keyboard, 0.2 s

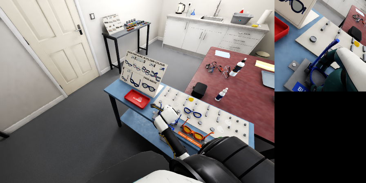R 184 680 395, -13 99 7, 50 0 87, 39, tips 14 19 124, 23 73 125, 6 73 125, -10 43 56, -22 41 51. Base. Head -23 47. Camera 714, 0 73 68, 100 0 0

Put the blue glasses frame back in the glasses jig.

> f2 x15
